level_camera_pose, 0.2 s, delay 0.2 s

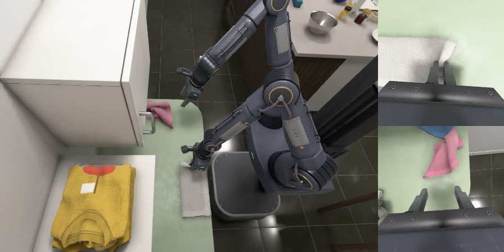R 42 776 619, -37 93 -1, -4 0 100, 60. L 96 916 339, -25 96 -13, -4 12 99, 10. Base. Camera 1735, 8 85 52, 100 -9 0
R511694405463593499496500600060 L524729335475596487496512599010 B500500500

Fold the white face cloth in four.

L524729333475596487496512599005
